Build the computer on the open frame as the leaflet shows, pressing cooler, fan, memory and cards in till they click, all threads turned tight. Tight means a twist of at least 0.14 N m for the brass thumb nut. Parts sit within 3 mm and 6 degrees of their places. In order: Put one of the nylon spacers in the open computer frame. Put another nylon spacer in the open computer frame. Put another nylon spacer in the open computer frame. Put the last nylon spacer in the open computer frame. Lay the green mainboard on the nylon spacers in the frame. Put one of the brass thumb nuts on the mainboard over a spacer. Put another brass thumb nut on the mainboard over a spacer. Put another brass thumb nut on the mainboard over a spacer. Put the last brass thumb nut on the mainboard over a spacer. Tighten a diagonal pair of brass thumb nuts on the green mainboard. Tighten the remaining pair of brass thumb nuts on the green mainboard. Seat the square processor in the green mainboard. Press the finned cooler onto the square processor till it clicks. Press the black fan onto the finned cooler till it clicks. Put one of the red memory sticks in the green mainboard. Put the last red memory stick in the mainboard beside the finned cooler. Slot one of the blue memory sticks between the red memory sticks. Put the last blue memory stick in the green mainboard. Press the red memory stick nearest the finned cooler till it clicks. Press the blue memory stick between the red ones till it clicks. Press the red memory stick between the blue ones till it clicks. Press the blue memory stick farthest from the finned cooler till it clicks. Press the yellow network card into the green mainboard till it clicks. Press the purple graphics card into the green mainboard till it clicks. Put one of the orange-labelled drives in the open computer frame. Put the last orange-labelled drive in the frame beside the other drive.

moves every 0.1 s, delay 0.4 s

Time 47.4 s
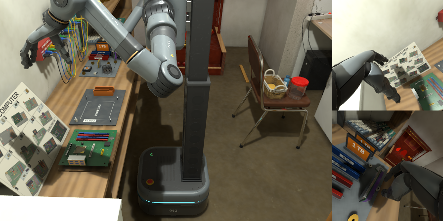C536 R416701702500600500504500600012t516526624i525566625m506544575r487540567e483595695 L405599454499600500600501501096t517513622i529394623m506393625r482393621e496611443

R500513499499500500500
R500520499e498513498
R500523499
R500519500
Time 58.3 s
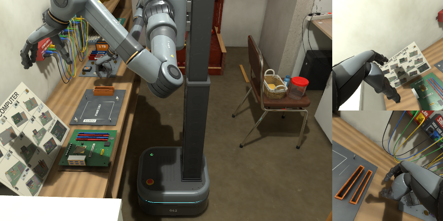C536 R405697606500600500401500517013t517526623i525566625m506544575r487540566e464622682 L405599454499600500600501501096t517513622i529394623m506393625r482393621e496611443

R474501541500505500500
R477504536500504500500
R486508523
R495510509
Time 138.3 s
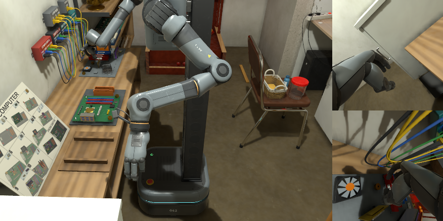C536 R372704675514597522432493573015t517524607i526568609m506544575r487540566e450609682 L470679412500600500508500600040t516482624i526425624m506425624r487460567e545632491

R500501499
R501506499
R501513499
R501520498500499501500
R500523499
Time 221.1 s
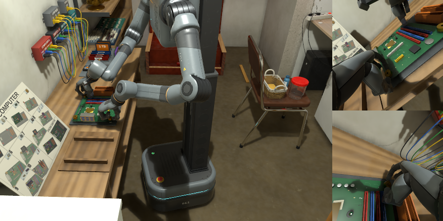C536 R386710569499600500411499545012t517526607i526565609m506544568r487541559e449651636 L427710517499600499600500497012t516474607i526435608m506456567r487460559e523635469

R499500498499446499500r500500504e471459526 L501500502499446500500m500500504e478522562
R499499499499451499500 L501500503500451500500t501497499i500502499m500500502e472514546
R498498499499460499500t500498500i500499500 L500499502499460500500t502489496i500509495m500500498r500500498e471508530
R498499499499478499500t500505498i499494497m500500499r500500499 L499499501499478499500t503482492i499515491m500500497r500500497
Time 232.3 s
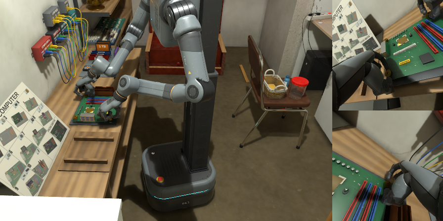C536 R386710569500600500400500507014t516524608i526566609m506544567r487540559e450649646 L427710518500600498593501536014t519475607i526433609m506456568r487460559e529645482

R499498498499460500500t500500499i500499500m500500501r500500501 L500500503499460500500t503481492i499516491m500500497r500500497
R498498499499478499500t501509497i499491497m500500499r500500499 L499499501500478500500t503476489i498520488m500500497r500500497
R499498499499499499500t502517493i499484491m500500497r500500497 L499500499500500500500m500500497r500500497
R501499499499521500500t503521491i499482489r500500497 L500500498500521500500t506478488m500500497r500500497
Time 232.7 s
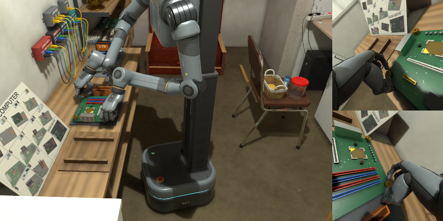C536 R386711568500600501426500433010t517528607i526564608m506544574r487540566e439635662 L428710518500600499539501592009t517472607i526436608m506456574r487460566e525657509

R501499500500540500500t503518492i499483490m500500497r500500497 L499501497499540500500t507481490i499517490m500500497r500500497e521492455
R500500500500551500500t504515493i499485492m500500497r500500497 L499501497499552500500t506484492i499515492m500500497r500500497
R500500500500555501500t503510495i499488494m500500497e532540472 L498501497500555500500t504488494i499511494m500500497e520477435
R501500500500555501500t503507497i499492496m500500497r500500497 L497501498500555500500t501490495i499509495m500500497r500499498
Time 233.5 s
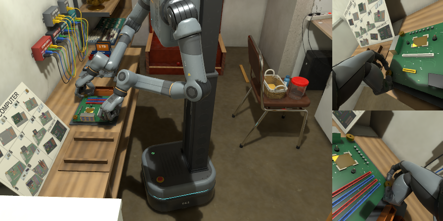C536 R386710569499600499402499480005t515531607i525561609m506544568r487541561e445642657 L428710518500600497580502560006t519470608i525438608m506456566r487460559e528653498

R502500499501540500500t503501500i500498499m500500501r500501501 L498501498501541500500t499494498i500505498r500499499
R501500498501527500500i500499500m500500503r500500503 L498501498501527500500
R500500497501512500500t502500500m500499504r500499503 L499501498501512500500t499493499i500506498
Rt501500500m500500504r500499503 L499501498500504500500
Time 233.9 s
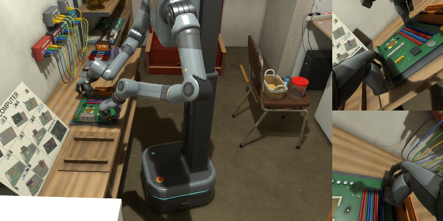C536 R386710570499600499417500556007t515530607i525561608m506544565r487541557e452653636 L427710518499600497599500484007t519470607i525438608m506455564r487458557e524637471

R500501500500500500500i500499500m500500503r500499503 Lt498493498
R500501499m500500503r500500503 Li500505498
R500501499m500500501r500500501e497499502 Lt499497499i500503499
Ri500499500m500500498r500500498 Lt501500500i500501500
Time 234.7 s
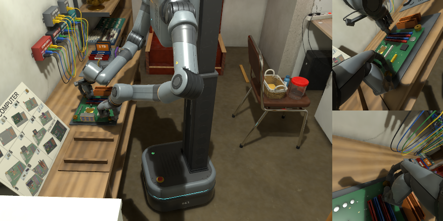C536 R387710569499600500439499580007t518529607i525562609m506544571r487541563e454653623 L426710518498600498589500454007t520470607i525438608m506455563r486457556e515626460

Rt500496500i500503500 Lt500502500i500497500
Lt500501500m500500502r500501502
R500500500500496500500t500498501 L500500501500496500500t499501500m500501506r500501505
R500500500500489500500 L500500501500490500500m500500506r500502506
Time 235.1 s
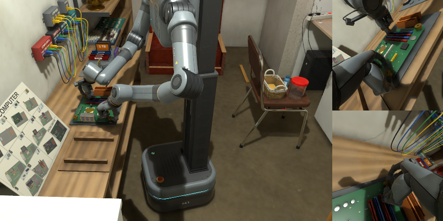C536 R387710569499600500439499579011t518527607i526564609m506544569r487541561e453653623 L426710518499600498589500454011t520473607i526435608m506455563r486457556e514626460

R499500502500477500500 L501500501500480500500t498501501m500500506r500502506
R499500503500463500500 L501499501500467500500m500500505r500501505e528532531
R499501502500453500500 L502499500500458501500m500501505r500500504
R499501501500450499500t500501500e489485553 L502499500499455501500e524539550
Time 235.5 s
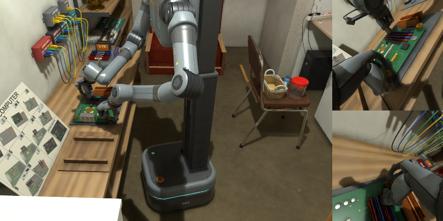C536 R387710569499600500436499577015t518524607i526567609m506544569r487541561e453653624 L426710518499600498591500458013t519474607i526433608m506456567r487459560e515626460

R498501500499450499500m500500501r500500502 L501500500499458500500
R498500499499450499500m500500503r500500504 L500500500499466500500
R498499499499454500500t499501500i500501500m500500504r500500504e481472537 L501500499499477500500
R499499499499463500500m500500504r500500503
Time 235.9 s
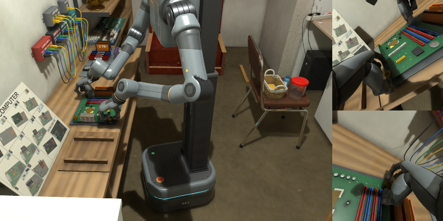C536 R386710569499600501405499530015t518523608i526567609m506544569r487541561e452652639 L427710518499600498600501506014t517475608i526433608m506456574r487460566e526638472

R499499499499475500500r500500502 L501500500500498500500
R499499499499488499500
Rm500500501r500500501
R500500500500500500500
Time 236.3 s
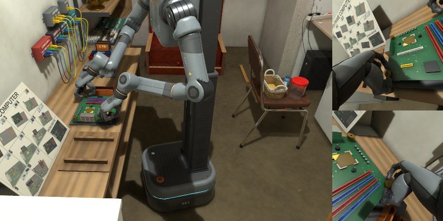C536 R386710569499600500407499462014t518525608i526567609m506544573r487540565e445643658 L427710518500600498588501547014t517475608i526433608m506456575r487460566e530649489

R500500500
hold
hold
L500501500
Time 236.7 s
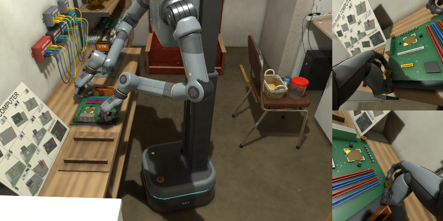C536 R386710569500600500415500447014t517525608i526568609m506544575r487540566e442637662 L428710518500600498588501547014t517475608i526433608m506456575r487460566e530649490

Rt500503500i500497500 Lt500497500i500502501
Rt500505500i500495500 Lt500495500i500504501
R500500501501500500500 Li500505500
Ri500495500 Li500505500
Rt500497500i500495500 Lt500498500i500505500
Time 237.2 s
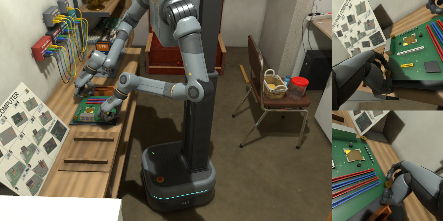C536 R386710569500600500415500448014t517525608i526568609m506544575r487540566e442638661 L428710518500600498588501547014t517475608i526433609m506456575r487460566e530649490

Rt500497500i500499500 L501500500t500500499i500503498
Rt501505497i500494496m500500499r500500499 Lt501492496i499509494m500500498r500500498
Rt501512495i499490493m500500497r500500497 Lt502485492i499515490m500500497r500500497
Rt501512495i499490494 Lt502484492i499516490m500500497
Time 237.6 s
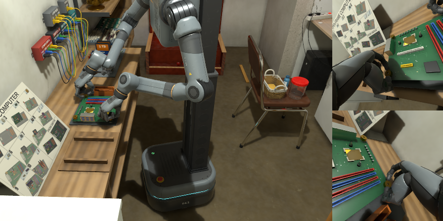C536 R386710569500600501415500448008t517529608i525562609m506544575r487540566e442638661 L427710518500600498588501547007t517471608i525438610m506456575r487460566e530649490

Rt501506498i500493497m500500497r500500497 Lt503483492i499518489m500500497r500500497
R501499500500501500500m500500497r500500497 Lm500500497r500500497
R501499500500505500500i499492496m500500497r500500497 L501500500500504500500m500500497
R501500500500509500500t501509497i499490495m500500497r500500497 L500500500500509500500m500500497r500500497
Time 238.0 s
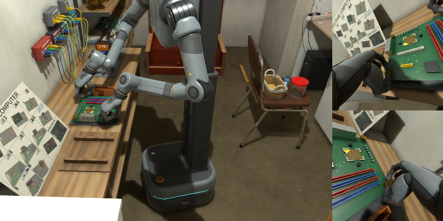C536 R385710569500600501415500448007t517529607i525561608m506544573r487540565e441638661 L427710518500600498588501547005t517469607i525438609m506456572r487460564e530649490

R501500500500516500500t501510496i499488494m500500497r500500497 L500500500501517500500
R501500501500523501500t502511496m500500497 L500500500501524500500t502483492m500500497r500499497e496483470
R501500501500528501500t504513495i499486492m500500497r500501498 L499500501500528500500
R501500502500530500500t506515494i499484491m500500497e511516478 L499500501500530500500
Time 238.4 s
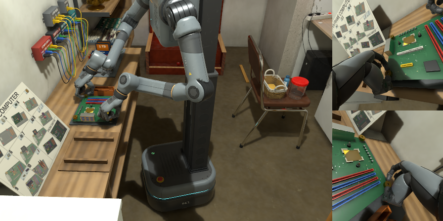C536 R385710569500600501412500452006t517529607i525561609m506544569r487540561e442638661 L427710518500600498590501544005t518469607i525438609m506456569r487460561e530649489

R501500502500531500500t506516493i498483489m500501498r500501499 L500500501500531500500t501483492m500499498r500499499
R501500502500530500500t507518492i499481488r500501499 L500500502500531500500
R501500502500529500500m500501499r500501499 L500500502501529500500
R502500502501524500500r500501499 L500501502501525500500
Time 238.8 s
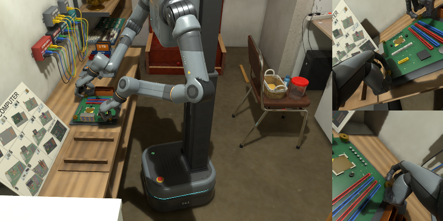C536 R386710569499600500401499485006t514530607i525561609m506544565r487541558e447645655 L427710517499600498599501510005t519469607i525438609m506456565r487459558e528643478

R502500502501515500500 L501501502500515500500
L501501501500506500500
hold
hold
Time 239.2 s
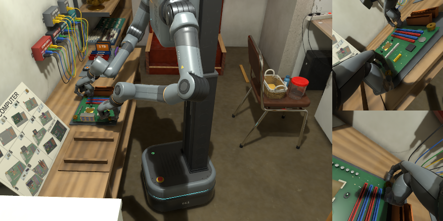C536 R386710569500600500404500527006t513530607i525561610m506545564r486542557e451651644 L426710517499600499595500468007t520470607i525438609m506455564r487458557e521632465

Rt507513494i499485491 Lt499486494i499515492
Rt503505498i500495497 Lt499495498i499505498
Rt500499500i500501500 Lt500501500i500499500
Rt500498500
R501501502500500500500t500497500i500502500 Lt500502500i500498500
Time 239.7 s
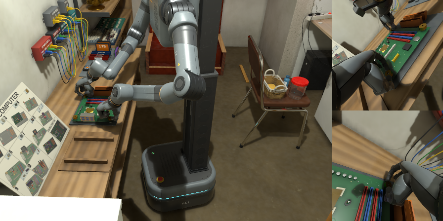C536 R386710569500600501406499535006t513531607i525561610m506545563r486543556e452652640 L426710518499600499592501460007t520470608i525438609m506455564r487458557e517628462

Rt500497500i500502500 L501500500t500503501i500498500
Rt501495500i501506499m500500502r500499502 Lt500505501i500496500
Rt503497500m500499506r500499505 Lt500503500
Ri500503499m500498507r500498506 Lm500501503r500501502
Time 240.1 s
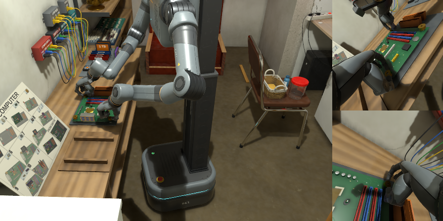C536 R386710569500600501407499536008t513529607i525563610m506545563r486543556e452652640 L426710518499600499591500460009t520471607i525436610m506455564r487458557e517628461

Rt503500501m500499507r500498506 Lt498500500m500500506r500501505
R500499500500499500500t502500500i500499500m500500505r500499505 L499500500500499500500m500500506r500501505
R500499500500494500500m500501504r500500504e495497508 L500500500500494500500t498500500m500500506r500501506
R500500500500486500500 L501500500500486500500m500500505r500501505e512513511
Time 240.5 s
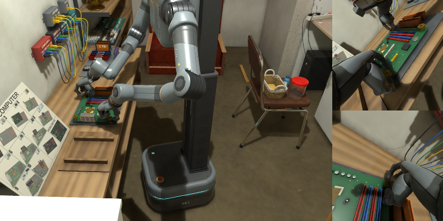C536 R386710569500600501407499536015t515525607i526569609m506544567r487542560e452652640 L427710518499600499591500459015t520475608i526433610m506455564r487458557e517628461

R499500500500474500500 L501499501500475500500i500500499
R498500500499464499500 L501499501499464500500t499500500m500500502r500500502
R499500500499460499500e486479536 L501500500499459500500
R499500500499460500500 L501500500499459500500
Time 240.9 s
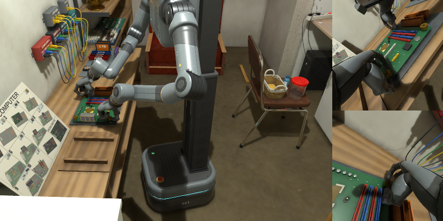C536 R386710569500600501405499530014t517525607i526568609m506544574r487540566e451651641 L427710518499600499594500465015t518475608i526432610m506456572r487460564e518629462

R499500500500465500500 L501500500499465500500m500500501
R498500500500474499500t500502500i500497500 L501500500499473500500t500497500i500502500e502518531
R499500500499486499500t500504500i499495500 L500501500499485500500t500495500i500505500
Rt500504500i499495500 L500501500499496500500
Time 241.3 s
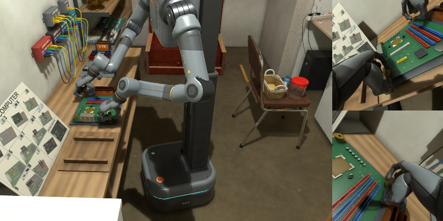C536 R386710569499600501402500478014t517525607i526568609m506544574r487540567e447645654 L427710518500600499599500517015t517475608i526432609m506456574r487460566e528641476

R500499499500503500500t500503500i499495500 L500500500500504500500i500505501
R500499500500510500500t500498500i499495500 L500499499500510500500t500501500i500500501
R500500500500519500500t501501499i500496498 L500500499500519500500t501496498i500506497m500500498r500500499
R501500501500526500500t502510496i500491494m500500498r500500498 L500501500500527500500t502489494i499512492m500500497r500500497
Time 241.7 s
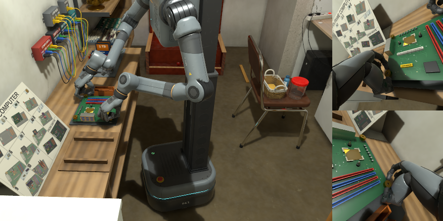C536 R386710569500600500414500449010t517527607i526564609m506544574r487540567e442638661 L427710518500600498588501547010t517472608i526436609m506456575r487460567e530650490

R502500501500531501500t503517493i499486490m500500497r500500497e513518479 L500500500500531500500t502483492i499517489
R502500501501533501500t502515494m500500497 L500500501501533500500t502485493i499516491m500500497r500500497
R502499502501534501500i499486491m500500497r500500497 L500500502501534500500t501483493i499518490m500500497r500500497e480469460
R502499502500534501500t505515493i499485490m500500497r500500497 L500500503501534500500m500500497r500500497
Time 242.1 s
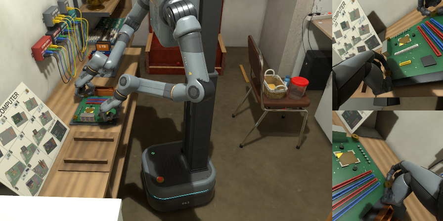C536 R385710569500600500406500467008t517528607i525561609m506544574r487540566e444641659 L427710518500600498596501528007t518471607i525438609m506456574r487460566e530647485

R502499502500531500500m500500497 L500500502501531500500m500500497r500500497
R502500502500527500500i499484490m500500497r500500497e505507473 L500500502501527500500m500500497r500500497
R502500503501517500500 L500501501500517500500
R502499503501507500500t510514493m500500497r500501497 L500501500500507500500m500500497r500499498
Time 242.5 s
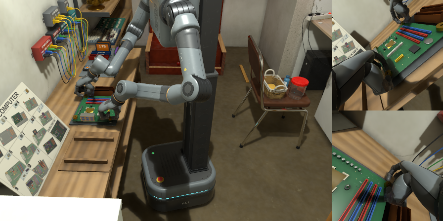C536 R386710569500600500401499515005t513531607i525561609m506544570r487541563e450649648 L426710518499600498598500480006t519469607i525438609m506456570r487460562e524636469

hold
Rm500500497r500501498
Lt498483492m500499498r500499499
R502500502
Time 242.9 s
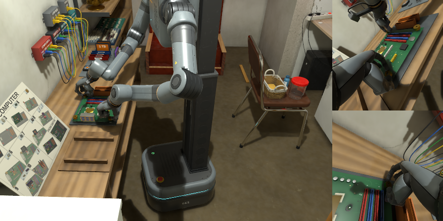C536 R386710569500600500410500544005t511531607i525561609m506544567r487541559e452652637 L426710518499600499587500451007t521470608i525438609m506456567r487460559e514625459

Rt508511495i499488493r500501499 Lt498487494i499514492
Rt503504499i500495498r500501500 Lt499495498i499505498m500501501
Rt500499500i500501500m500500501r500500501 Lt500501500i500499500r500501501
Rt500498500r500499501 L501501499t500502500
Ri500502500 Lt500502500i500497500
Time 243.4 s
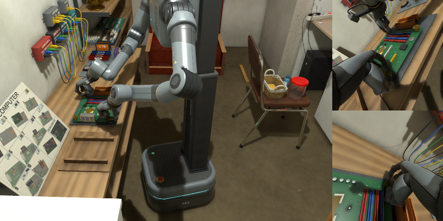C536 R386710569500600501411499545005t512531607i525561609m506544564r487542557e452652637 L426710518499600499587500451007t521470608i525438609m506455564r487458557e514625459

R501500500t499497500i500502500 Lt500503500i500497500
Rt501495500i501505500m500500501r500500501 Lt500503500i500496500
Rt503496500i501505499m500499505r500499505
Rt504497500m500500506r500499505 Lt499501500m500500504r500500503
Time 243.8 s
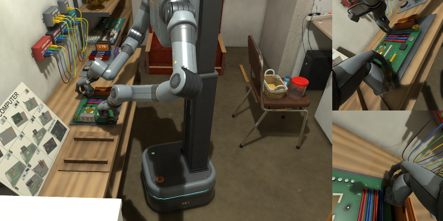C536 R386710570500600501411499545007t512530607i525563609m506544565r487542558e452653637 L426710518499600499587500450009t521471607i525437609m506456565r487459558e513624459

Rt504499501i500501500m500500506r500499506 Lt498501500m500500506r500501506
R499500500500499500500m500500505r500500504 Lt497501500m500500506
R499500500500493500500m500500504r500500503 Lm500500506r500500505
R499499500500485500500i500499500r500500502
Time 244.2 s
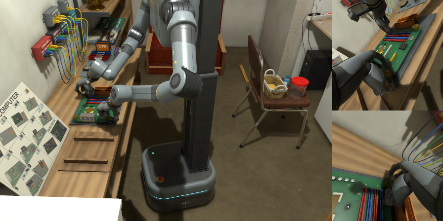C536 R387710569500600501411499545014t514525607i526568609m506544568r487541561e452653637 L426710518499600499587500450014t521474607i526433609m506456565r487459558e513624459

R499500500499472500500 Lm500500503r500500502
R499500500499460499500e489484540 Lr500500501
R499500500500454499500 Lr500500501
R498500500500454500500
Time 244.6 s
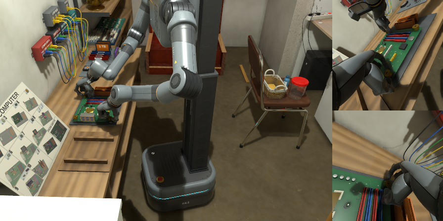C536 R386710569500600501408499539015t517525608i526568609m506544574r487540566e452652638 L426710518499600499587500450014t518475607i526432609m506456573r487460565e514624459

R499500500499462500500e483475529 L499500500
R499499500499471499500t501503500i500497500
R499499501499483499500t500505500i499495500 L500500500
R499500501
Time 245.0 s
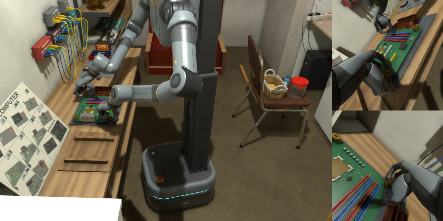C536 R386710569500600501402500482014t517525608i526568609m506544574r487540566e448646652 L426710518499600499587500450014t518475607i526432609m506456575r487460566e514624459

R499500500500503500500i500495500
R500500500500510500500i499495500
R501500500500517500500t500498499i500499500
R501500501500523500500t502505497i500494497m500500499r500500499
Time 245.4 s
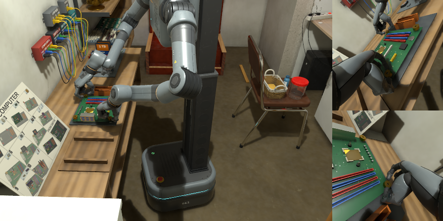C536 R385710569500600500415500448009t517528608i526564609m506544574r487540566e442638661 L426710518499600499587500450014t518475607i526432609m506456575r487460567e513624459

R502500501500528500500t502513494i499488492m500500497r500500497
R502500501500530501500t503515493i499486491e511517478
R502500501501531501500t504516493i499484490m500500497r500500497
R502500502501530500500i499483489m500500497r500500497
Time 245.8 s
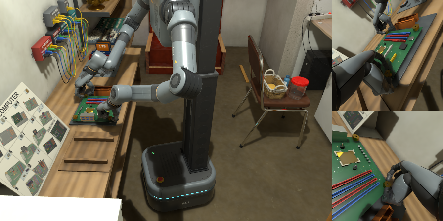C536 R385710569500600500407500464008t516528608i525561609m506544574r487540566e444641659 L426710518499600499587500450014t518475607i526432609m506456575r487460567e513624459

R502500501500528500500t506517492i498482489m500500497r500500497
R502500500501524500500t507517492m500500497r500500497
R502500501501515500500t508517492m500500497r500500497
hold
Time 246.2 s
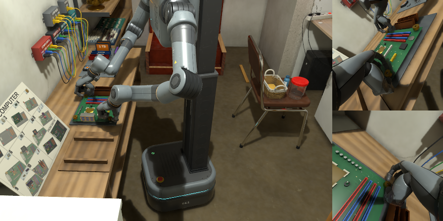C536 R386710569500600500400500508005t514531607i525561609m506544571r487540563e449648650 L426710518499600499587500450014t518475607i526432609m506456575r487460567e513624459

Ri498482488m500500497r500501498
hold
hold
Rt511517491m500501498r500501499
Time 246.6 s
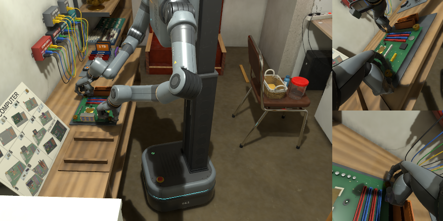C536 R386710569500600500406500535004t511531607i525560609m506544567r487540559e452652640 L426710518499600499587500450014t518475607i526432609m506456575r487460567e513624459

hold
hold
L501499501
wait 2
R502501501t509513494i499485491 Lt500501500i500499500
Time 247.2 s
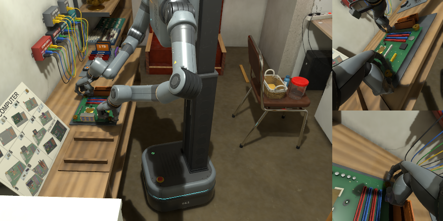C536 R386710569500600500406500535005t511532607i525561609m506545563r487542557e452652640 L426710518499600499587500450014t518475607i526432609m506456575r487460567e513624459

Rt503505498i499495497
Rt500499500i500501500
Rt500498500
Rt500497500i500502500
Rt500497500i500502500
Rt501494500i501506500m500500502r500499501
Rt504494501i501508500m500499506r500499505
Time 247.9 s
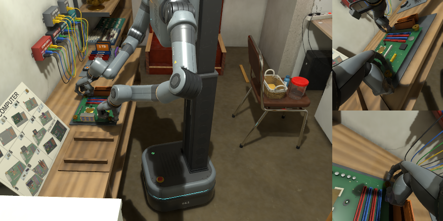C536 R386710569500600500407500536005t511531607i525562609m506545563r487542557e452652640 L426710518499600499587500450016t517476607i526431609m506456575r487460567e513624459

Rt505496501i501506500m500500506r500499505
R500499500i500502500m500500506r500499506 L501500500
Ri500499500m500500505r500499505
R500496500t501500500m500499505 L500497500
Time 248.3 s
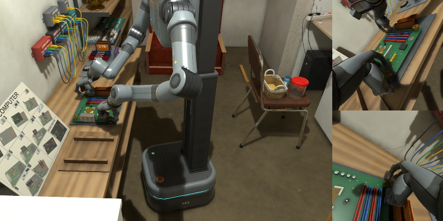C536 R386710570500600501407500536013t512526607i526566609m506545564r487542558e453652640 L426710518499600499587500450016t517476607i526431609m506456575r487460567e513624459

R500493500t501500500r500500502 L500493500
R500487500r500500501e496497504 L500487500
R500484500r500500501 L500484500
R500486500 L500485500
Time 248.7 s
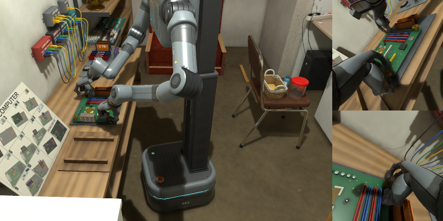C536 R386710569500600501407500536017t516524608i526570609m506544572r487540565e453652640 L427710518499600499587500450016t517476607i526431609m506456575r487460567e514624459

R500490500 L500490500
hold
hold
hold
